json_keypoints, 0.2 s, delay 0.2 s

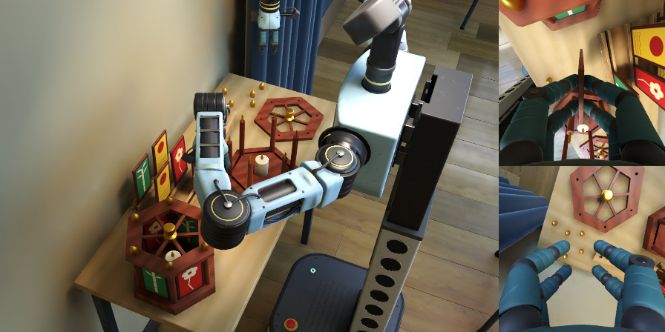R 442 -322 245, 0 0 -100, -43 90 0, 28, tips 19 -22 131, 19 22 131, -19 21 131, -19 -22 131. L 387 203 208, 1 0 -100, 95 -31 1, 0, tips 18 6 130, 19 -8 131, -19 -8 130, -19 7 130. Base. Camera -65 1085 1285, 25 -64 -73, -92 -39 2
{"right": {"points": [442.4, -322.0, 365.0, 452.7, -343.1, 245.0, 432.1, -300.2, 245.1], "thumb": [18.6, -21.7, 131.2], "index": [18.6, 22.0, 131.3], "middle": [-18.6, 21.2, 130.6], "ring": [-18.6, -21.5, 130.9]}, "left": {"points": [385.6, 202.7, 328.1, 396.7, 199.7, 208.2, 377.7, 206.0, 208.0], "thumb": [18.5, 6.5, 129.9], "index": [18.6, -8.3, 130.8], "middle": [-18.6, -8.1, 130.2], "ring": [-18.6, 6.7, 130.4]}, "base": [0.0, 0.0, 0.000]}

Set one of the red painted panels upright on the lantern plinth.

{"right": {"points": [442.5, -322.0, 364.9, 453.0, -343.5, 244.8, 432.2, -300.2, 244.9], "thumb": [18.6, -22.0, 131.8], "index": [18.6, 21.9, 131.3], "ring": [-18.6, -21.3, 130.5]}, "left": {"points": [289.9, 129.2, 322.8, 296.7, 121.1, 202.8, 283.7, 137.1, 202.8], "thumb": [18.5, -25.4, 105.8], "index": [18.6, 36.9, 88.2], "middle": [-18.6, 33.8, 91.2], "ring": [-18.6, -36.3, 89.4]}, "base": [-0.1, 0.1, 0.000]}
